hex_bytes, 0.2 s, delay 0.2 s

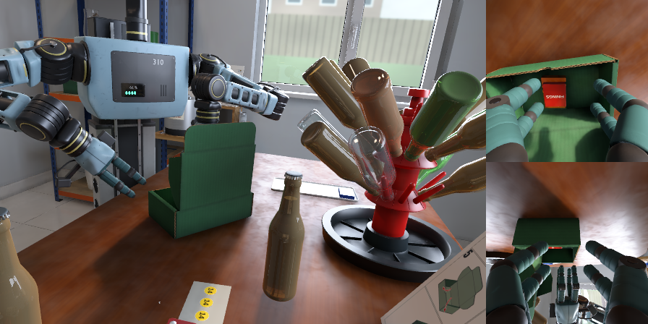R -241 275 694, 55 70 45, -63 0 78, 46, tips 19 -31 131, 19 31 131, -19 31 131, -19 -31 131. L -80 278 819, 0 100 -1, 86 0 51, 67, tips 18 41 131, 19 -42 131, -19 -41 131, -19 41 131. Base. Camera 1136, 2 29 96, 100 -7 0

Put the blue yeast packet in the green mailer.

7FB80180380080080093980080080080080080080080080080080080087DAA57F37FC7F08C465F800800800800800800800800800800800800800800800
